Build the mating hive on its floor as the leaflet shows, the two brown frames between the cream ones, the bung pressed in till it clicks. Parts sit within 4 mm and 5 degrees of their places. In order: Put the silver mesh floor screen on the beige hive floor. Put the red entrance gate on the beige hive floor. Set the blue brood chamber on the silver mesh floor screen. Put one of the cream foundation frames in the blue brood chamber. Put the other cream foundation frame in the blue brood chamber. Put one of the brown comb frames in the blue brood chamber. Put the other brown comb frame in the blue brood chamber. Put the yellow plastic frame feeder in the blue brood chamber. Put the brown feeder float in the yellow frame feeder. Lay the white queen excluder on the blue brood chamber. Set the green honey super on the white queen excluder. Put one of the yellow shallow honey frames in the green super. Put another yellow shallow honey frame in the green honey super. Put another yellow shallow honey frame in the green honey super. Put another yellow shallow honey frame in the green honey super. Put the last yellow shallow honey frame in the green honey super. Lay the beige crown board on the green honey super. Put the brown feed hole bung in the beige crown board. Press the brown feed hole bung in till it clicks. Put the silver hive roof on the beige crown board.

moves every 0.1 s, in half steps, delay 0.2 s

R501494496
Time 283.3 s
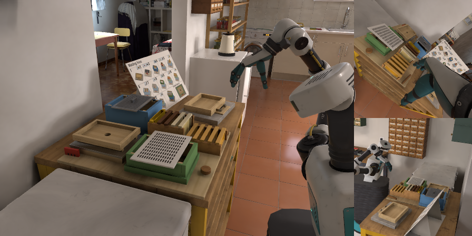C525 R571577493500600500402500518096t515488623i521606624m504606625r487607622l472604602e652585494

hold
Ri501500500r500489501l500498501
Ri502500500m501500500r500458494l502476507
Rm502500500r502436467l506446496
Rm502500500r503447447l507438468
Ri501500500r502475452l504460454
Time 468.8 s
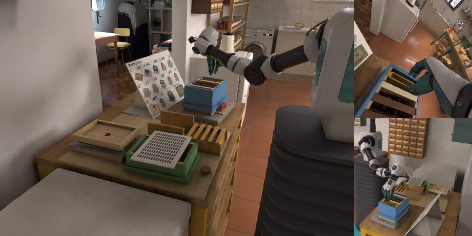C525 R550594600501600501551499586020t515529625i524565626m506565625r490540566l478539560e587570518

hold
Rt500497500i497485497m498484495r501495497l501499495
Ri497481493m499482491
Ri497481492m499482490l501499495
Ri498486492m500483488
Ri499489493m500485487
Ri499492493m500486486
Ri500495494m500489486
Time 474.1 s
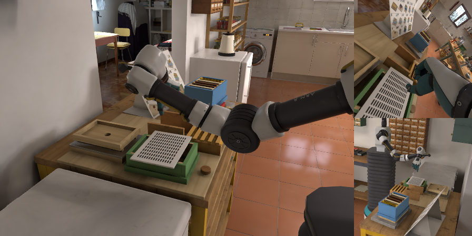C525 R492590462506600505530494595000t515526625i519535572m505538567r491535563l479538554e545576399

hold
hold
hold
hold
hold
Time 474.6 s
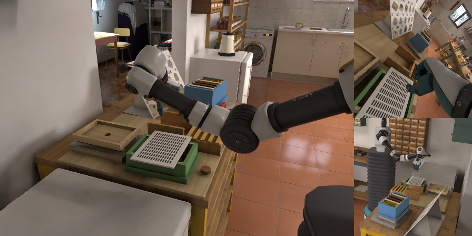C525 R492590463506600505530494595000t515526625i519535572m505538567r491535563l479538554e545576399

hold
hold
R498508481504500499500
R492524461508500500500
R485544437511500498500
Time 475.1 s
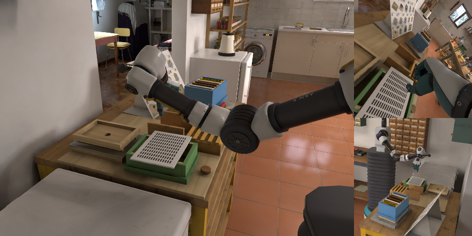C525 R492591463506600505530494595000t515526625i519535572m505538567r491535563l479538554e545577398

R483554425515500497500
R482562414517500497500
R484562411517500497500
R486560413517500497500
R487558417516500499500
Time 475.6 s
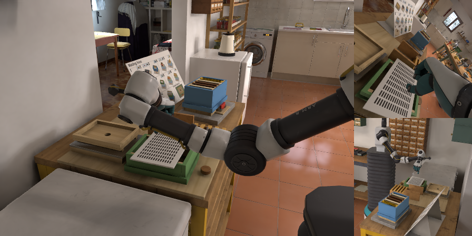C525 R487605444508598518530480593000t515526625i519535572m505538567r491535563l479538554e546588382

R491546435513500499500
R494532452508500500500
R498514473
hold
hold
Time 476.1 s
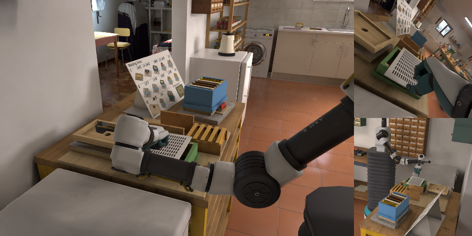C525 R485616430509596528530471591000t515526625i519535572m505538567r491535563l479538554e548593368

hold
hold
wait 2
R502510500
R502522502502500500500
R502528502
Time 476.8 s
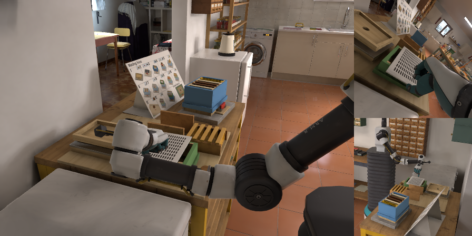C525 R485617429509596527530471591000t515526625i519535572m505538567r491535563l479538554e548593368

R500526498
R501526496
R503524497
R502522498
R502520498
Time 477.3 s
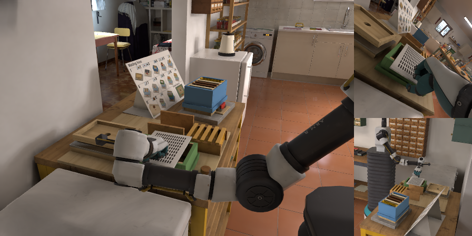C525 R484624430509596528530471591000t515526625i519535572m505538567r491535563l479538554e549593368

R500512498
hold
Ri501500500
hold
hold
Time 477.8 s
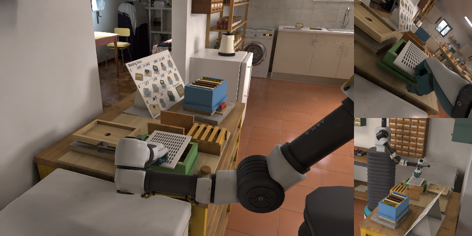C525 R484628430509596528530471591000t515526625i520535572m505538567r491535563l479538554e549594368

Ri501499501
R502496498t500489500i500499501
Rt500504500
Rt502524496i498500501
Rt505543485i498501500
Rt507544477i498502500
Rt509539471
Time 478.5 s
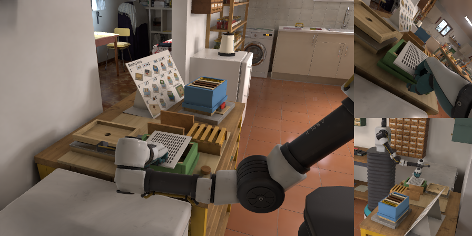C525 R484628430509596528530471591000t517550619i519537572m505538567r491535563l479538554e549594368

Rt508529472i500498500
Rt508529467
Rt506528468i500496501
Rt506527471i500495501
Ri499496501m501498501
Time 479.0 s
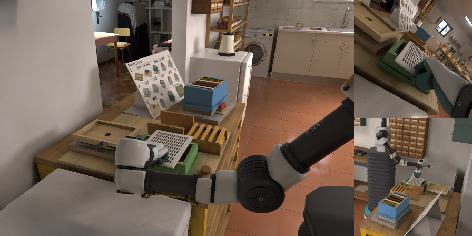C525 R485628430509596528530471591000t519563607i520540571m505539566r491535563l479538554e549594368

Rt505527471m501498502
Rt504527470
Rm500498503
R499496494m500499503
R497492485
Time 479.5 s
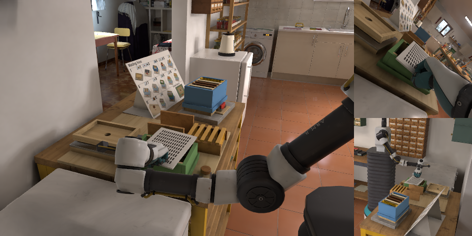C525 R485628430509596528530471591000t518564607i521541570m506537566r491535563l479538554e549594368

R496486481
R496476481
R497462485i499497501m499502499l499499500
R500448492m498504499
R502444498m498504499
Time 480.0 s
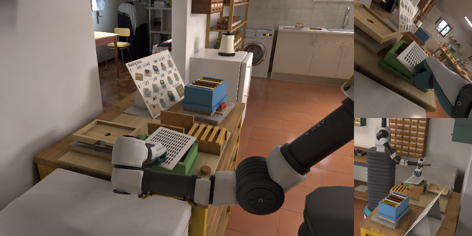C525 R483624426509596528530471591000t518564607i521542570m506537567r491535563l479538554e548593366

R502448498
R502464498t504525471m500500501
Ri499497501m502497503
hold
hold
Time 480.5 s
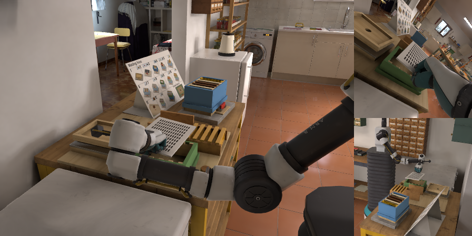C525 R483615426509596528530471591000t518565607i521543570m505540566r491535563l478537554e547592366

hold
hold
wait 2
R504486511500498498500
R507476526501496496500
R509464545499492494500
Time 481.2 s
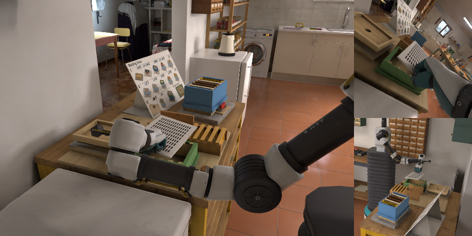C525 R483614427509596528529471591000t519565607i521543569m506538567r491535563l478537554e547592367

R513458556500490492500
R513452562500490492500
R516454559500490492500
R513462546499492494500
R510472531499494496500
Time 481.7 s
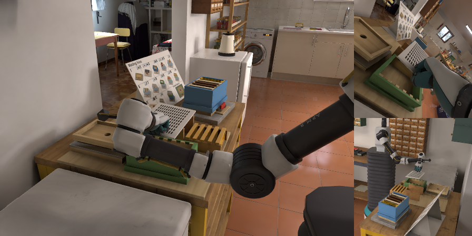C525 R486605441513595527520470593000t519565607i521543569m506538567r491535563l478537554e547590378

R505482515
hold
hold
hold
hold
B500498499
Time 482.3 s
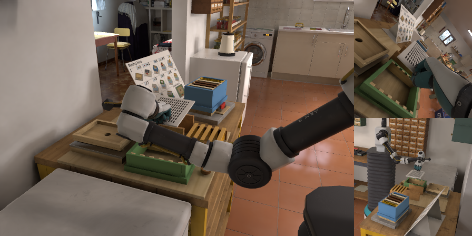C525 R487601446514595527517471594000t519565607i521543569m506538567r491535563l478537554e547588381

B501492497
B503484495
B504475492
B505467489
B506460486
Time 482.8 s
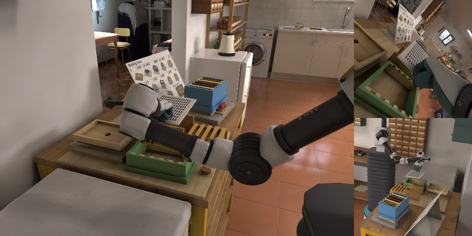C525 R489601453515595527518470594000t519565607i521543569m506538567r491535563l478537554e548588388

B507454484
B508448483
B508445481
B508443480
B508441480
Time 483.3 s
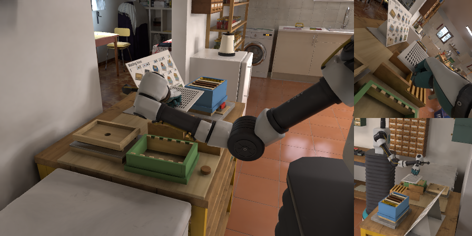C525 R498602485516595526524471593000t519565607i521543569m506538567r491535563l478537554e553588416

B508441480
B508443480
B508445481
B507450483
B507455485
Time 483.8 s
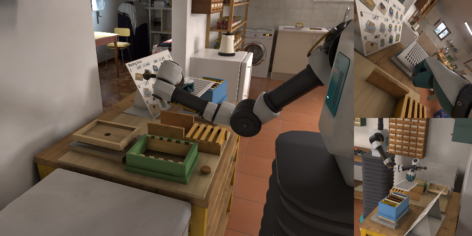C525 R512602522518595525530471591000t519565607i521543569m506538567r491535563l478537554e562588449

B506461487
B505468489
B503477492
B502486495
B501494498
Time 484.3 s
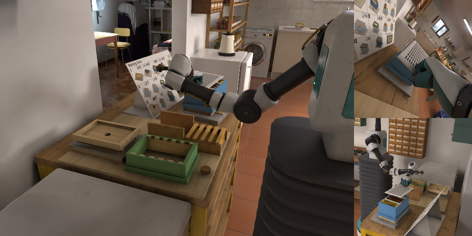C525 R522602545519595524534471589000t519565607i521543569m506538567r491535563l478537554e568588469

hold
hold
hold
hold
hold
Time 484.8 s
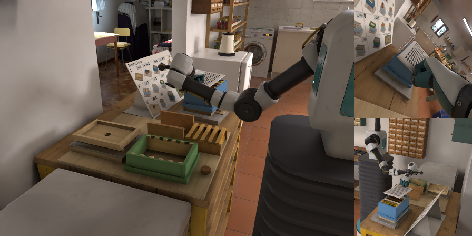C525 R522601545519595524535471589000t519565607i521543569m506538567r491535563l478537554e569588471

hold
hold
hold
hold
hold
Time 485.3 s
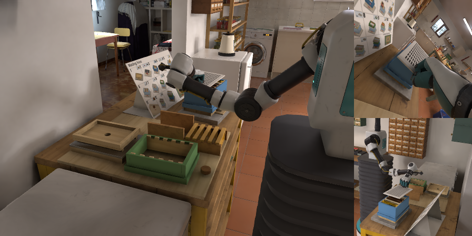C525 R523601546519595524535471589000t519565607i521543569m506538567r491535563l478537554e569588471

R511506515498498500500
R520514533496494501500
R526518542494494501500
R523514538494494501500
R514508521
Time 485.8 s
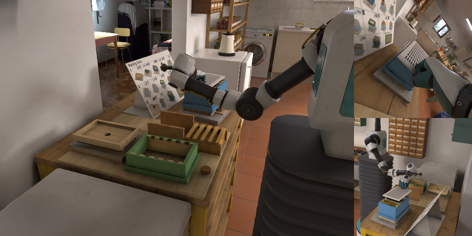C525 R526604552519596521532474591000t519565607i521543569m506538567r491535563l478537554e572588475

hold
hold
hold
hold
hold
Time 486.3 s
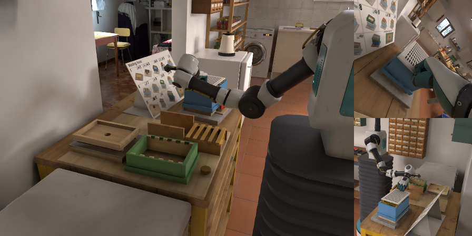C525 R527606554518596520531475592000t519565607i521543569m506538567r491535563l478537554e574588477

hold
R502500500500502500500
R502504500498502500500
R502506500498502500500
R500504500498502500500
R500502500
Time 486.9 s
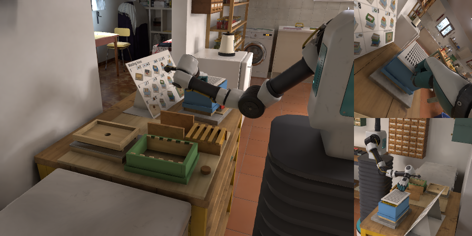C525 R527607555518597519532476592000t519565607i521543569m506538567r491535563l478537554e574588477

R500500498
hold
hold
hold
Rt498490509i500501501m499500500
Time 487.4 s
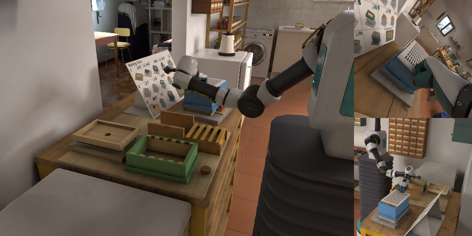C525 R527609555519597518532477592000t519565607i521543569m506538567r491535563l478537554e573588477

Rt496463516
Rt503458518m498500499
Rt507457512m499500499
Rt507473504m501500500
Rt506494500m501500500
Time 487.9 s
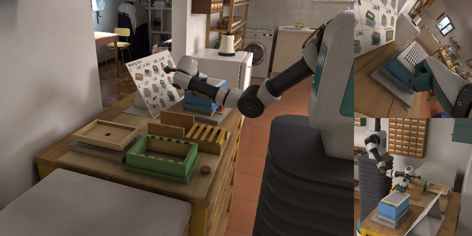C525 R527609555519597518532477592000t520526625i521544570m504538567r491535563l478537554e573588477

Rt504505499
Rt503508499
Rt502506499
hold
Rt501502500
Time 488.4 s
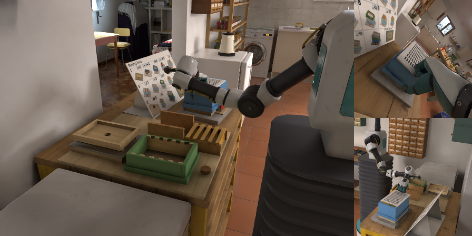C525 R527609555519597518532477592004t527522625i521544570m505538567r491535563l478537554e573588477

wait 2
R508482502
R513466507
R516458512
R517464514
R515476516
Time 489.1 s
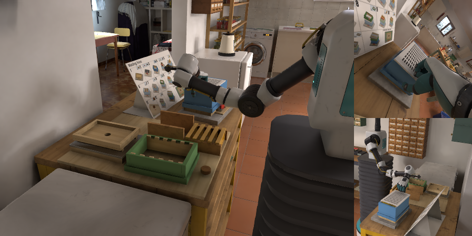C525 R529605557519597518532477592001t528525625i521544570m505538567r491535563l478537554e574587479

R513488515
R511496515t499501499
R513496517
R511496517t500501500
R510494512
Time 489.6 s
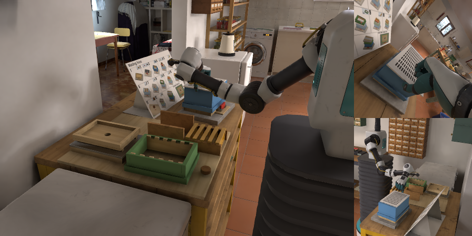C525 R532601561519597518532477592002t528524625i521544570m505538567r491535563l478537554e576585483

R505490503
R501484494t498500500
R495474487t495502498
R492468482
R495476485t497501499
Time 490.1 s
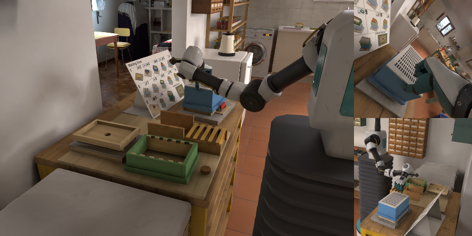C525 R533600563519597518532477592002t527524625i521544570m505538567r491535563l478537554e576584484

R500488492
hold
hold
hold
hold
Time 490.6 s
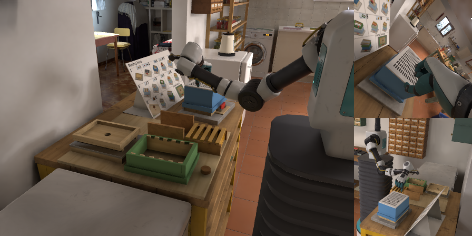C525 R532596561519597518532477592001t523526623i521544570m505538567r491535563l478537554e575584484

hold
Rt501500500i500498504m500500501
Rt500492502i500498525m500500513r500498505l500500501
Rt498479503i500516548m499513540r499500525l501496515
Rt493468501i500550551m499545555r497530554l500506540
Rt493469498i500560530m498565544r497562553l496540552
Rt494480496i500545506m499556520r498570532l491569533
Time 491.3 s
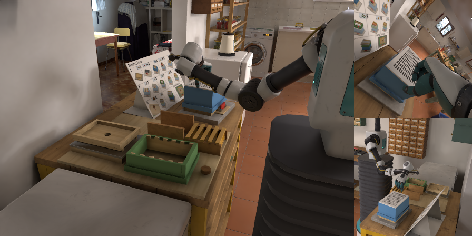C525 R532596561519597518532477592030t521508627i521558619m505549605r490535590l481533570e575584484

Ri500521496l492557512
Rm500511499r500520498l497534494
Rr500507499l500511495
hold
hold
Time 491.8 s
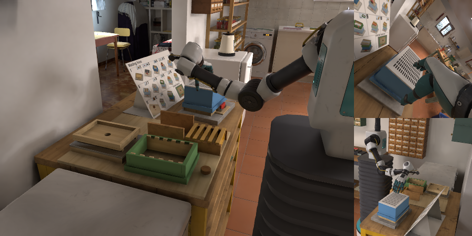C525 R532596561519597518532477592096t515488623i521604625m504606625r488606622l471602604e575584484

hold
hold
R495504476502504500500t500511502i500495501m500494500r500494500l500496502
R487512454502508502500t500518502i500488501m500488500r500488500l501492504
R479522428503512503500m500488500
R475524417505514503500t500512500m500488500r500489500l501494503
